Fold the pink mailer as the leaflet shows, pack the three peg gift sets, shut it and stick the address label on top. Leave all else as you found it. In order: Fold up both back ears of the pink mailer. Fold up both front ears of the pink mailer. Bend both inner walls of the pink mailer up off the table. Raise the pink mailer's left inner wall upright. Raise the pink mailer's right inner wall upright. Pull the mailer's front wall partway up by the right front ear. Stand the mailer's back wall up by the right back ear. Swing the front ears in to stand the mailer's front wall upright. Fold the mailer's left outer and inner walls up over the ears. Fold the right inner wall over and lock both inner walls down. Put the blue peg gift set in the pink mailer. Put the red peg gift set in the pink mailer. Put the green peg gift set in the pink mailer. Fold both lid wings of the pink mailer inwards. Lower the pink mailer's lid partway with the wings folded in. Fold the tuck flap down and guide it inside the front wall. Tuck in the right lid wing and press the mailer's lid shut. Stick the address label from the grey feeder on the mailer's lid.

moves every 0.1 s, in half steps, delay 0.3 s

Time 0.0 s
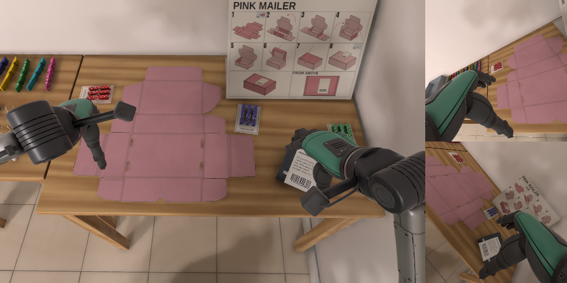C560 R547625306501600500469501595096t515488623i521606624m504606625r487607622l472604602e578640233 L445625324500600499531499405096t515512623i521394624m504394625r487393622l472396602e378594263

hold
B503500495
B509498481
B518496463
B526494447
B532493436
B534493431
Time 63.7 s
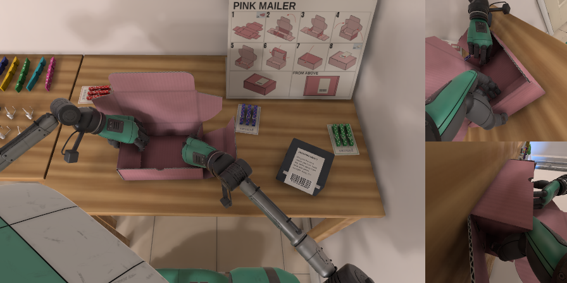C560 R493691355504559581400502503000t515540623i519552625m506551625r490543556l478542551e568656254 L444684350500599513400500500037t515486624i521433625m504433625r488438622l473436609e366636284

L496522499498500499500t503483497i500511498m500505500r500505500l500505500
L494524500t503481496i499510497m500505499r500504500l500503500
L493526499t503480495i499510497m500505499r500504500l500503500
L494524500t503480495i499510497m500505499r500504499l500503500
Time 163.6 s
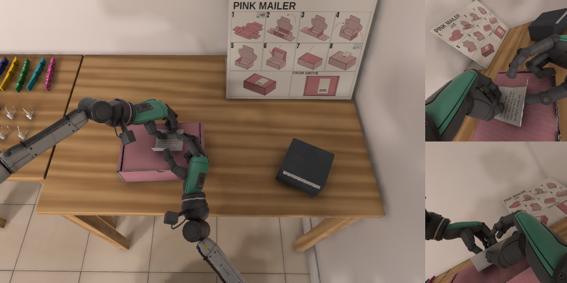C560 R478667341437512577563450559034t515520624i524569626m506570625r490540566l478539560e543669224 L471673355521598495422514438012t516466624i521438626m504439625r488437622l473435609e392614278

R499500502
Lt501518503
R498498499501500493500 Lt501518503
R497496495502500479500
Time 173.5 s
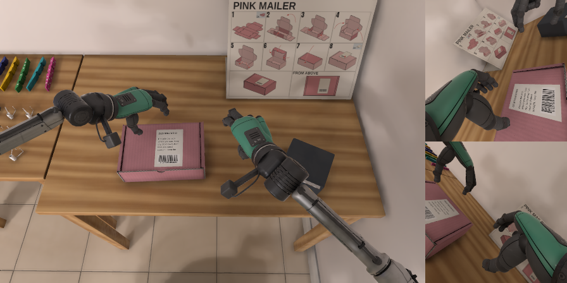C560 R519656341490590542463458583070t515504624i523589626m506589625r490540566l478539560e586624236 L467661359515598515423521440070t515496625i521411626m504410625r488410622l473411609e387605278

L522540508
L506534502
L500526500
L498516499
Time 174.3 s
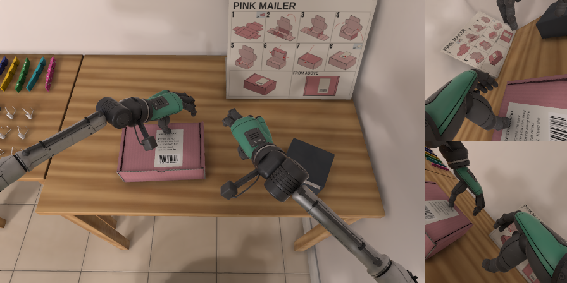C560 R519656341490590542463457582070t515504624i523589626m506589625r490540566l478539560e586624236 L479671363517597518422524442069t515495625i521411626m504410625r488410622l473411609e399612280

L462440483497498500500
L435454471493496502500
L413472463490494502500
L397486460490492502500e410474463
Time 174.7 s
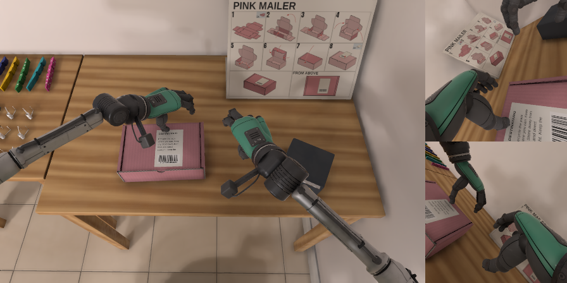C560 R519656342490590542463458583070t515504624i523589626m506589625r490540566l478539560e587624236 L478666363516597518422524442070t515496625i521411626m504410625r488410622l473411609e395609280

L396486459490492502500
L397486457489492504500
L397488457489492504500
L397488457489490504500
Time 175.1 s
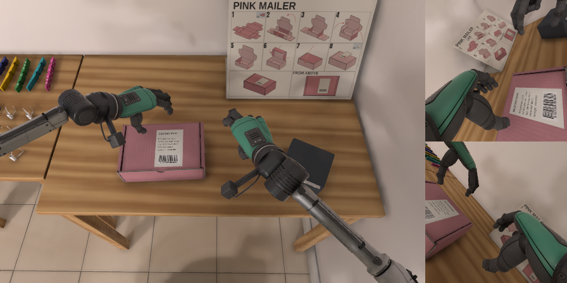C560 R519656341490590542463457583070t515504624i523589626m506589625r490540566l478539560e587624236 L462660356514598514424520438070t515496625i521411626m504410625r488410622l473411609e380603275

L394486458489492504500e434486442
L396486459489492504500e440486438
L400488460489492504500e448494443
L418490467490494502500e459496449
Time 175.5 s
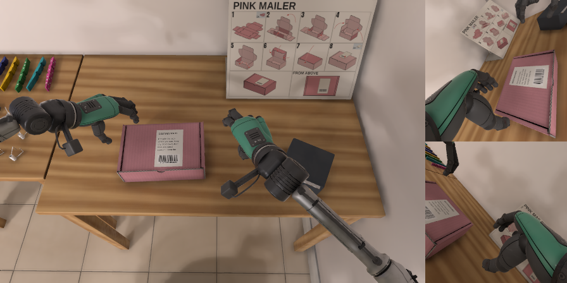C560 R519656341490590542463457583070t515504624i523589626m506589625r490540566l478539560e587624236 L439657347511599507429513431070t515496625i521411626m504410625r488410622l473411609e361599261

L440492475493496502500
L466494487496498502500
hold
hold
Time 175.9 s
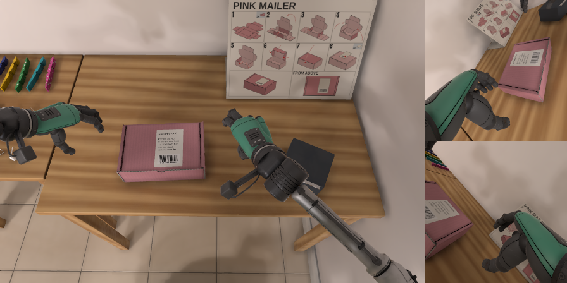C560 R519656341490590542463458583070t515504624i523589626m506589625r490540566l478539560e586624236 L420654339510600502432508427070t515496625i521411626m504410625r488410622l473411609e352598251

hold
hold
hold
hold
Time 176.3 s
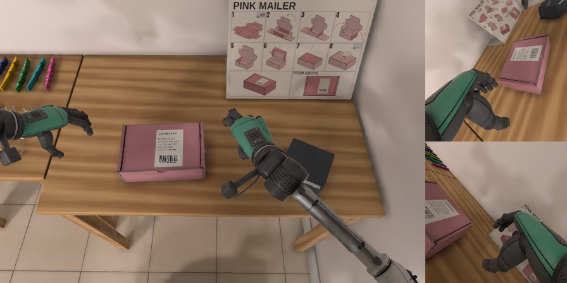C560 R519656341490590542463457583070t515504624i523589626m506589625r490540566l478539560e586624236 L417654338509600500432507427070t515496625i521411626m504410625r488410622l473411609e351598250

hold
hold
hold
hold
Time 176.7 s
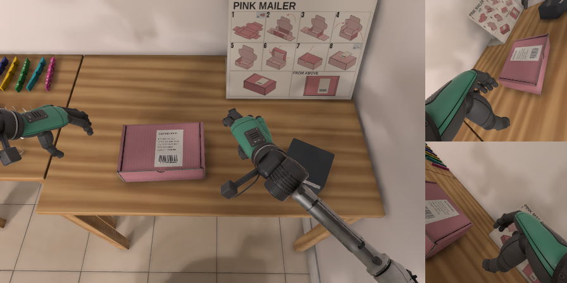C560 R519656341490590542463458583070t515504624i523589626m506589625r490540566l478539560e586624236 L417654338509600500432506427070t515496625i521411626m504410625r488410622l473411609e351598250

hold
hold
hold
hold
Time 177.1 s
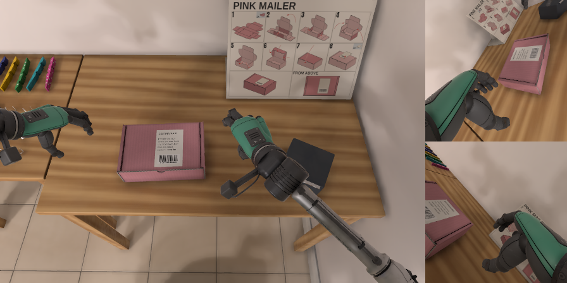C560 R519656341490590542463458583070t515504624i523589626m506589625r490540566l478539560e586624236 L417654338509600500432506427070t515496625i521411626m504410625r488410622l473411609e351598250

done
